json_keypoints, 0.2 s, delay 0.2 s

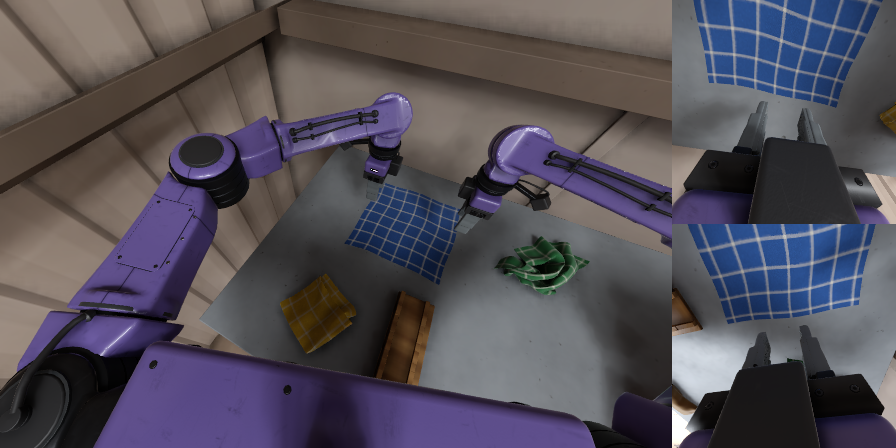R 500 -247 121, -1 1 -100, 95 -30 -2, 41. L 568 -28 121, -1 0 -100, -95 30 1, 41. Base. Head 9 56. Camera 126 10 600, 55 8 -83, 15 -99 0
{"right": {"points": [501.2, -247.4, 241.4, 470.7, -237.7, 121.9, 528.4, -255.8, 121.0]}, "left": {"points": [569.3, -28.1, 241.3, 539.3, -19.3, 121.5, 597.6, -37.5, 121.1]}, "base": [0.0, 0.0, 0.000], "head": [0.151, 0.978]}

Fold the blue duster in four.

{"right": {"points": [496.8, -246.3, 243.9, 467.2, -237.4, 124.0, 525.0, -255.5, 123.7]}, "left": {"points": [564.5, -28.1, 244.0, 535.5, -19.1, 123.9, 593.7, -37.4, 124.0]}, "base": [15.4, 0.0, 0.000], "head": [0.151, 0.976]}
